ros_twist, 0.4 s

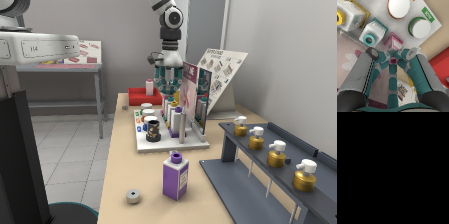R 521 174 119, 0 0 -100, 0 100 0, 16, tips 0 -14 146, 15 -5 146, 10 13 147, -10 13 146, -15 -4 146. Base. Camera 568 -597 299, -5 94 -33, 100 7 3

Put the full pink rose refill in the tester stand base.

twist: {linear: {x: -0.002, y: 0.001, z: -0.024}, angular: {x: 0.00, y: 0.00, z: 0.00}}
gripper: {position: 0.001}
thumb: {thumb_x: 0.000, thumb_y: 0.000, thumb_z: 0.000}
index: {index_x: 0.000, index_y: 0.000, index_z: 0.000}
middle: {middle_x: 0.000, middle_y: 0.000, middle_z: 0.000}
ring: {ring_x: 0.000, ring_y: 0.000, ring_z: 0.000}
little: {little_x: -0.002, little_y: 0.000, little_z: 0.002}
cmd_vel: {linear: {x: 0.000, y: 0.000}, angular: {z: 0.000}}
